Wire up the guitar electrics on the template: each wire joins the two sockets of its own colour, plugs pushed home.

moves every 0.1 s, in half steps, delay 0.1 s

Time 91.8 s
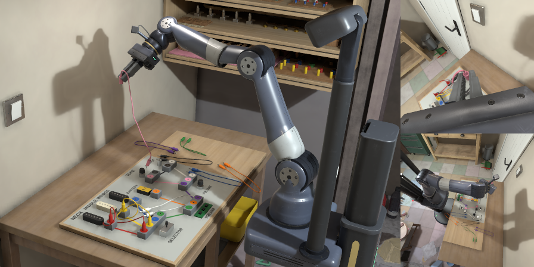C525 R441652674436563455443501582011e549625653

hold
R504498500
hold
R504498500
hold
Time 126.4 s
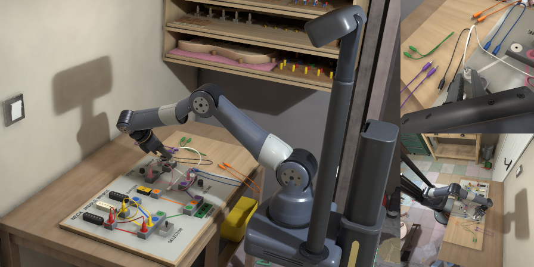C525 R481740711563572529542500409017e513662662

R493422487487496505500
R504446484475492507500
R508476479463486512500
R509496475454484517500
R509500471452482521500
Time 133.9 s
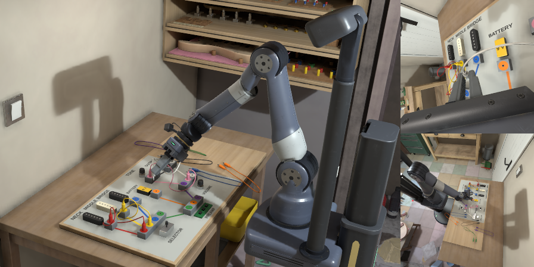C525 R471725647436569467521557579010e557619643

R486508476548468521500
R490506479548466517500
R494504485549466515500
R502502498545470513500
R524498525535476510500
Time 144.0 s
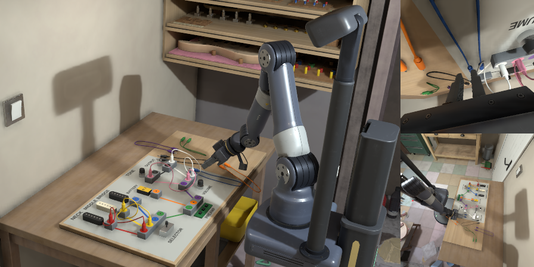C525 R516746703436571528460500409017e566623665

R515524488
R516526486500498498500
R507518491
R494508499
R481502508
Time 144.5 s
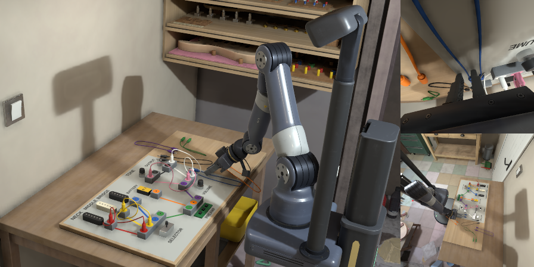C525 R519751701436572527460500408017e564626670

R471500511
R466500513
R464498514
R470500513
R479500510
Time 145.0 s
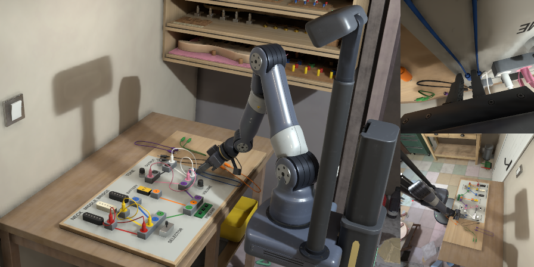C525 R510752704436572527460500408017e560627670

R489500507
R496504502
hold
R500502500500500500503
R500502500500500500503
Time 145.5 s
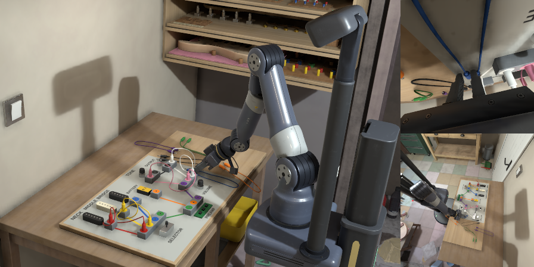C525 R508752705436572528460500408017e558628670

R500504500500500500482
hold
hold
hold
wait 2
R508500499
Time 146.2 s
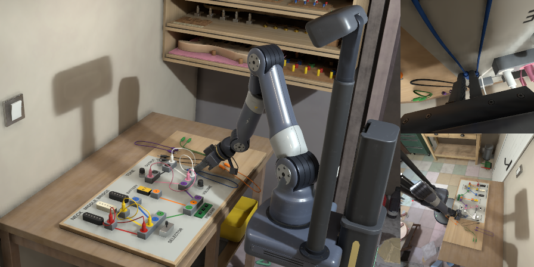C525 R508752705436571527461500408010e558628670

R519498494
R534494487
R546490483
R556488480
R563488479
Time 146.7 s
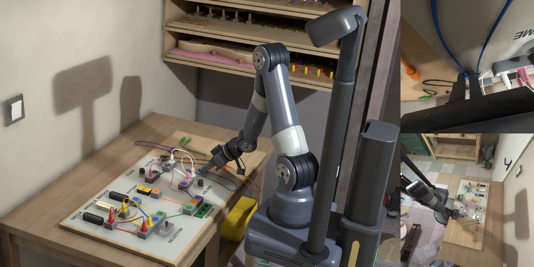C525 R516750702436572528460500408010e562626669

R563488479
R561488478
R554488480
R544486485
R529474491
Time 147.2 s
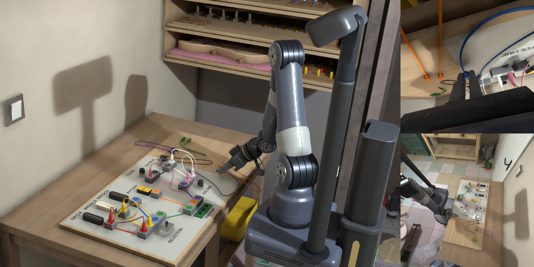C525 R532747697436571528460500408010e574622666

R517458494500500498500
R504438496506498497500
R496426498517492496500
R490428497529486493500
R488436499539484490500
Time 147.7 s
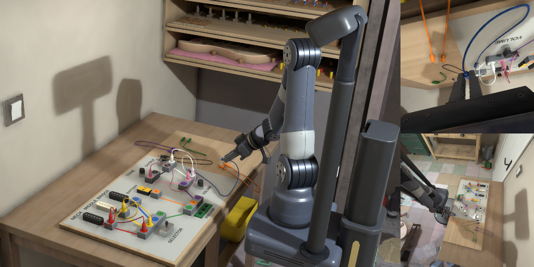C525 R534732696437571531464509407010e582614645

R484442498543480489500
R484446498546478487500
R484446498548478485500
R484446496548478485500
R484446496546478483500
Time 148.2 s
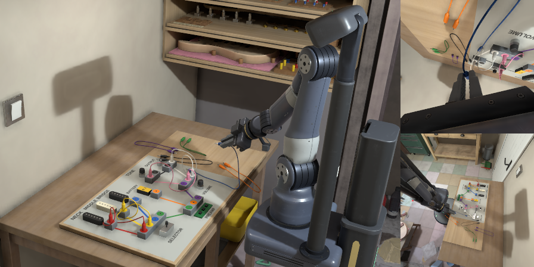C525 R530716695437562547486551415010e589613623

R484446498544478481500
R484446498547476479500
R484448496547474477500
R484446496547474475500
R484446498547476473500
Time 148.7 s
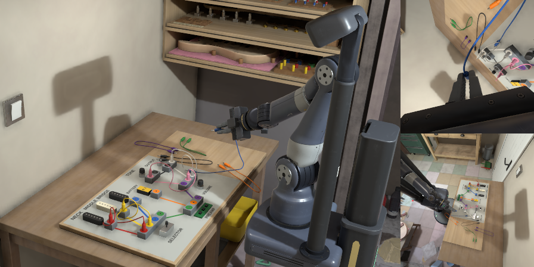C525 R526701694436551558517582446010e600615609

R484446498547476471500
R484446498548476469500
R484446498548476469500
R484448498545478471500
R486450499541482472500
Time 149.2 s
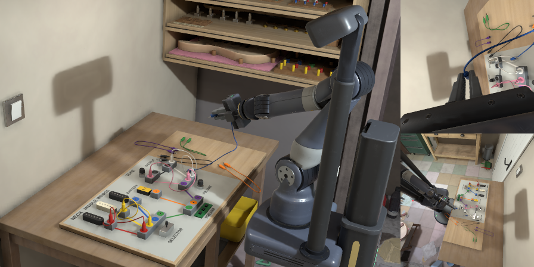C525 R521687693436543564550586493010e610619604

R488456499537484474500
R488454499537484472500
R486450499537484470500
R484446496537484470500
R484446496537484470500
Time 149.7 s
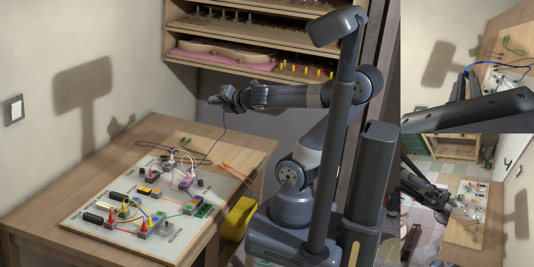C525 R517673692436536568569565531010e616621604

R486446499537486470500
R484446498533488471500
R484446498529488473500
R484446498527490477500
R484446496522492478500
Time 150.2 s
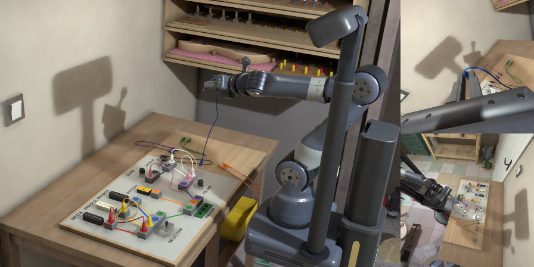C525 R513659691436532570577531556010e621622606

R480446496518492478500
R476448495514490479500
R470448495510488479500
R464450494506488479500
R459458492504490478500
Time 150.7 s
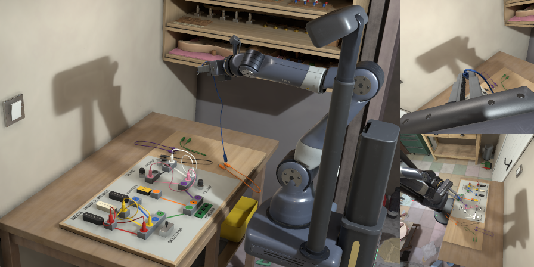C525 R506644689436536568574507567010e620620611

R455470491502490482500
R451482491498492486500
R461490492495494491500
R482498496
R498500500500500500500
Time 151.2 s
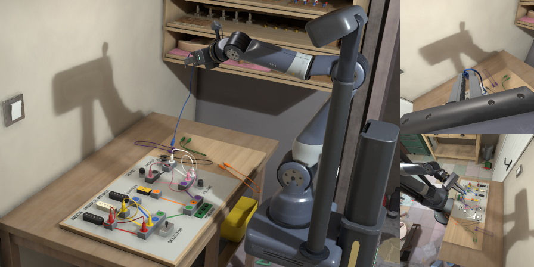C525 R495638686436545562569498572010e611616618

hold
hold
R496500500
R474500495494500495500
R449500489491498491500
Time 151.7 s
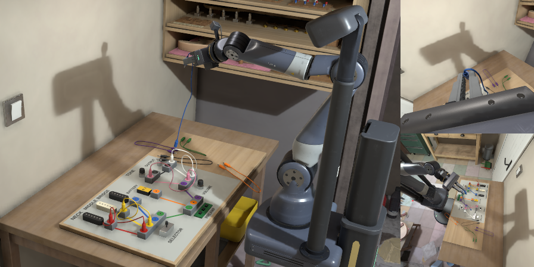C525 R494638686437546562569498572010e611616618

R431500485489498489500
R425500484489498487500
R420500481489498487500
R418500481489500489500
R420500481489502491500
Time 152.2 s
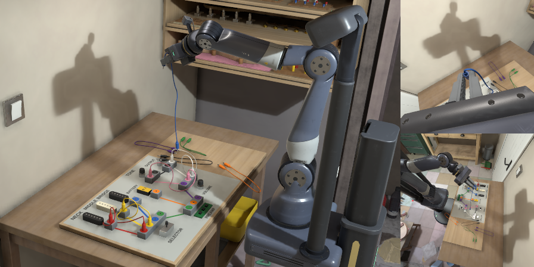C525 R474638681442559556568497573010e592613626

R422500482491502491500
R427500482491502493500
R435500485491502493500
R443500488492502495500
R451500489494502497500
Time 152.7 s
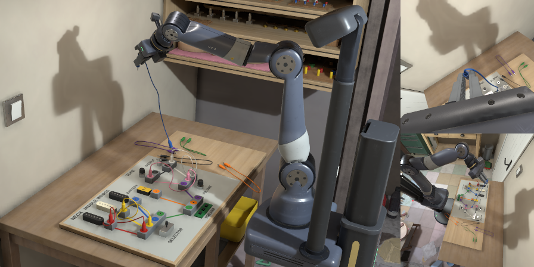C525 R453639676449569552570498572010e568614631

R459498490496502498500
R465498492496502498500
R473498493
R480500496498500500500
R488498497498500502500
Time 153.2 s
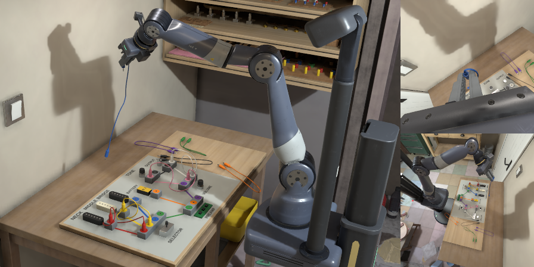C525 R443639673452572550571499571010e553619633

R494498499
R498498500
hold
hold
hold
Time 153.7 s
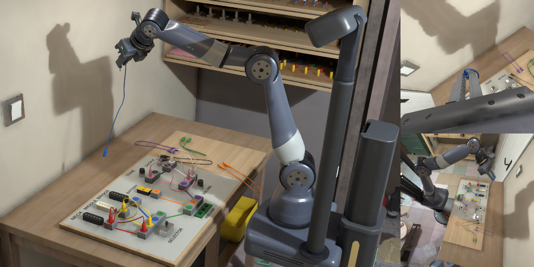C525 R441639673451572549571500571010e551620633

hold
hold
R504498502
hold
hold
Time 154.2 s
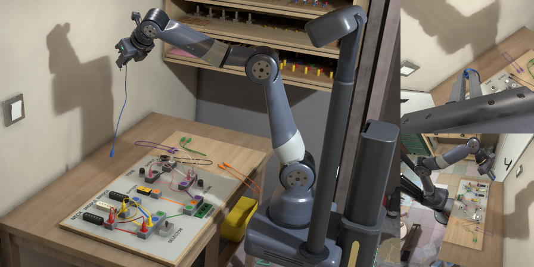C525 R441639673451572549571500571010e551620633

hold
hold
hold
hold
hold
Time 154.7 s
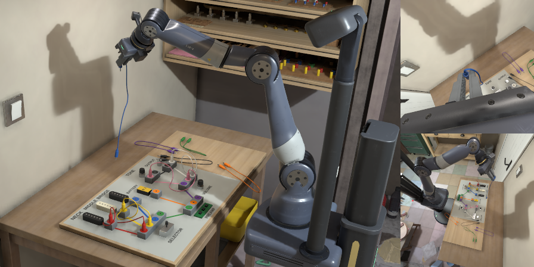C525 R441639673451572549571500571010e551620633

hold
hold
hold
hold
hold
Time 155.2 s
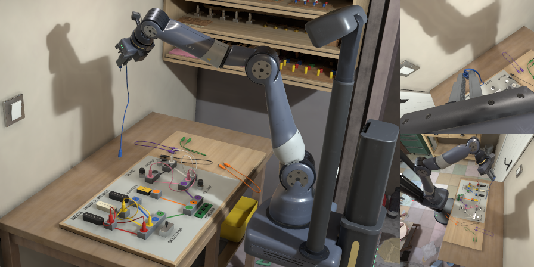C525 R441639673451572549571500571010e551620633

hold
hold
hold
hold
hold
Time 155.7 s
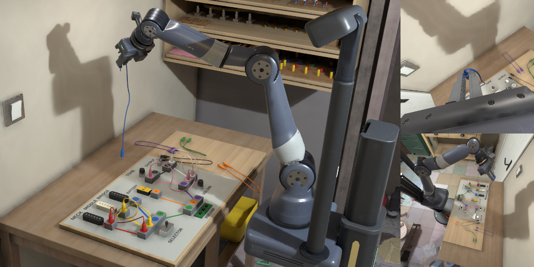C525 R441639673451572549571500571010e551620633

hold
hold
hold
hold
hold
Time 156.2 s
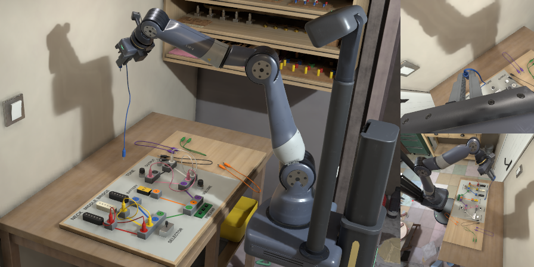C525 R441639673451572549571500571010e551620633

hold
hold
hold
hold
hold
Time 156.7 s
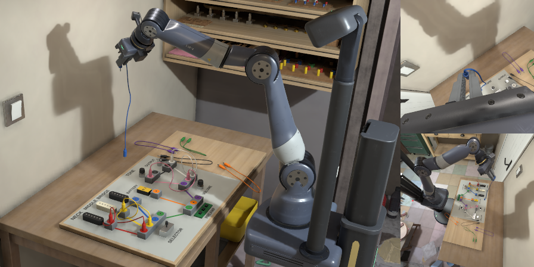C525 R441639673451572549571500571010e551620633

hold
hold
hold
hold
hold
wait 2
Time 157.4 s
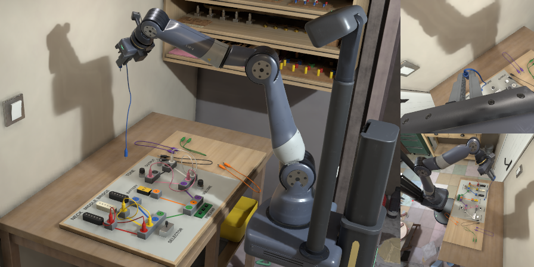C525 R441639673451572549571500571010e551620633

hold
R504510500
R502526498500502498500
R500550496
R500574496
R500588496
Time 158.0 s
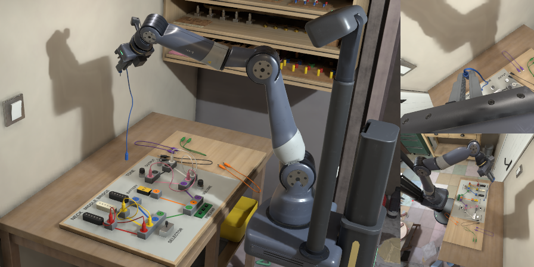C525 R441645673452572550572499570010e552619632

R503588492
R510578479498500500500
R522562466
R534548447498502500500
R543540432
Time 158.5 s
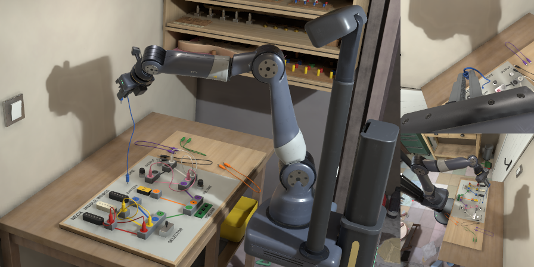C525 R443667668452572550572499570010e556618631

R548536423498502500500
R553536421
R553534421
R548534425500498500500
R543540432
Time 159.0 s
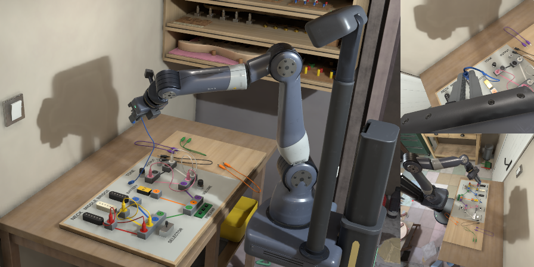C525 R456678647453572551573500568010e566615626

R539546440500498500500
R534558445
R531568451500500500500
R531576453
R533582451
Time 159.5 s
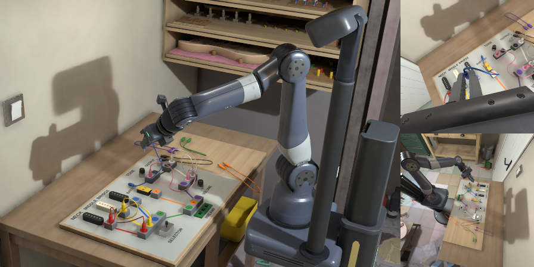C525 R466692631452572551572499569010e569614623

R531582453
R531582455
R526580461
R521578470500498500500
R512576483
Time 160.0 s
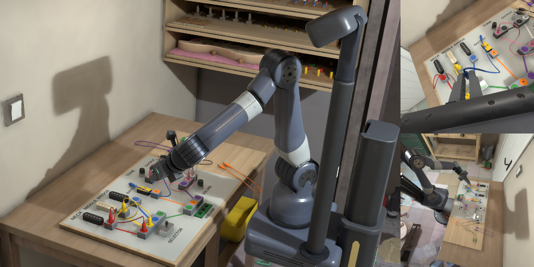C525 R474715618452571551572499569010e561617615

R507574493
R504568500
R502560502
R500544502
R502526502
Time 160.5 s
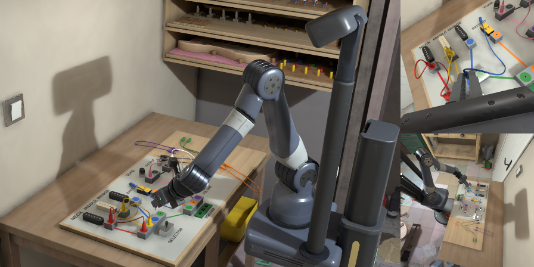C525 R476734616452571551572499569010e548623608

R502510502
hold
hold
hold
hold
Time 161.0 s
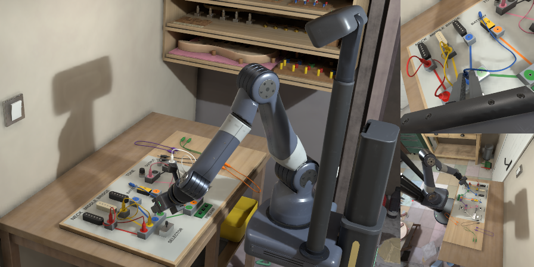C525 R476738616452571551572499570010e546625607

hold
hold
hold
R500504500498500500500
R502510498
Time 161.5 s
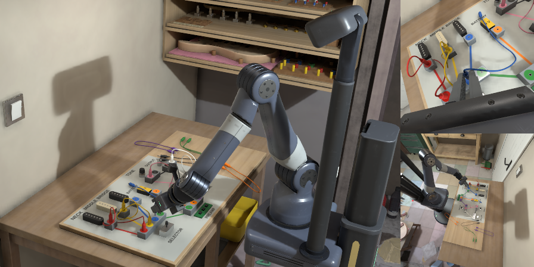C525 R476738616452571551572499570010e546625607

R502510500
R502508502
R502506502
R502508502
R502508500
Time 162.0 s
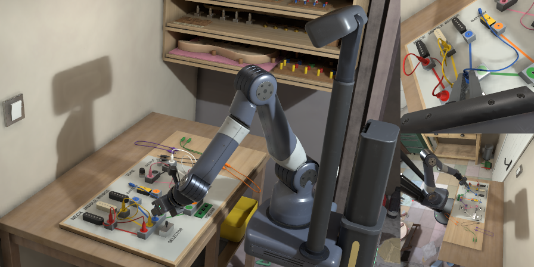C525 R476741615452571551572499570010e544626606

R502508502
hold
hold
hold
hold
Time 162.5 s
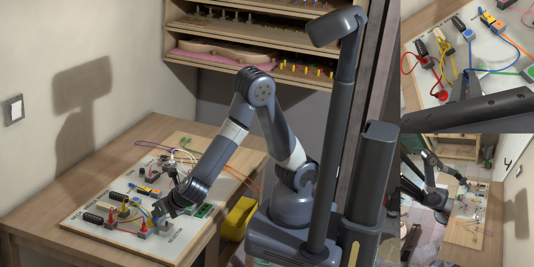C525 R476742615451571551572499570010e543627605

R502508502
R502514502
R502518502
R502522502
R502524502
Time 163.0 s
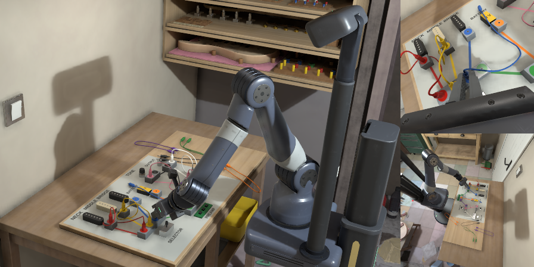C525 R476743615451570551572499570010e542628605

R502522502
hold
hold
R502516502
R502510502
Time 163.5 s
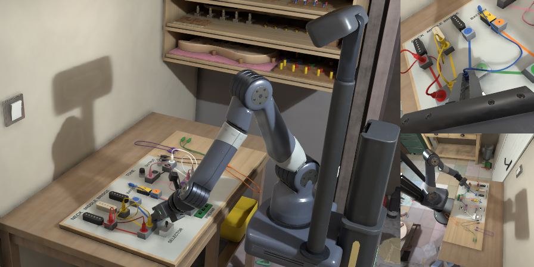C525 R476744615450569552572499569010e540629603

R502506502
R502504502
R502502502
hold
hold
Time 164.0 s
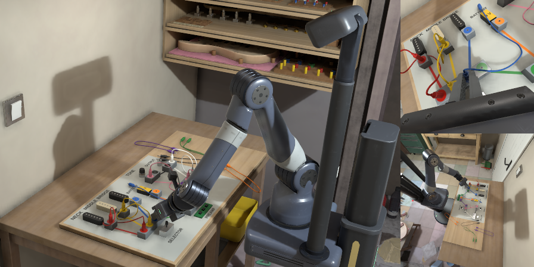C525 R476744615451571551572499570010e541628604

R502502502498500498510
R502502502498500498507
R500502502500500500500
hold
R504492498
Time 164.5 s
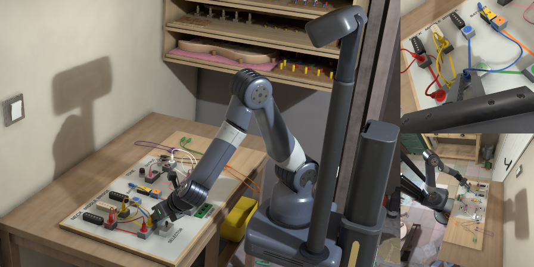C525 R476745615452571551572499570017e541628604

R511482493
R518460486
R520432484500500500503
R515420492496506504500
R504430504491514507500
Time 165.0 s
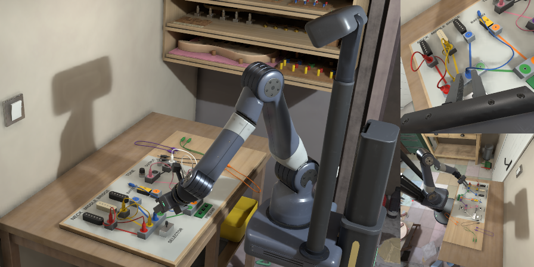C525 R479734612452571551572500569020e549623606

R494452517485522512500
R489478529478534520500
R488496537473542525500
R486500537471546527500
R486498539471546529500
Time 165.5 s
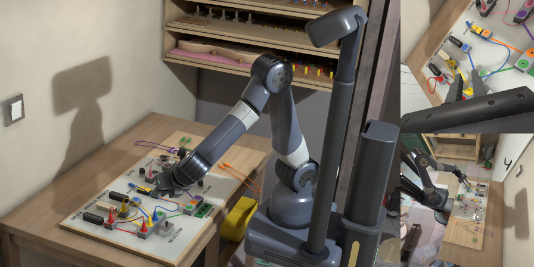C525 R477726618454573551587524543020e555619613

R486500539471546529500
R488500539471546529500
R488498539471548529500
R486498539471548529500
R486500539473546529500
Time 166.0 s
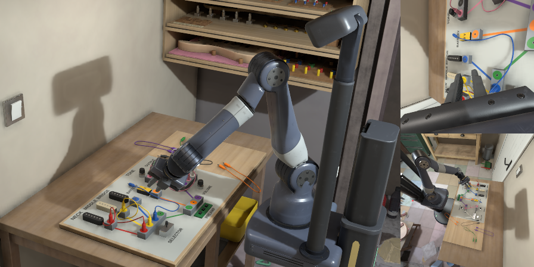C525 R473726629457575550584554491020e554619617

R488500537473546529500
R488498537473546529500
R486498539473546529500
R486500539473548531500
R488500539475548531500
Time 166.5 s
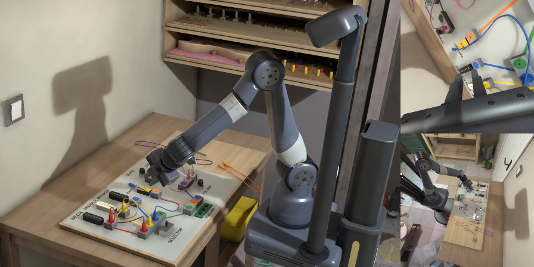C525 R468726639458576550551565444020e551620621

R488498539475546531500
R486498537473546529500
R486498537473546529500
R488498539475546531500
R488498539475546531500
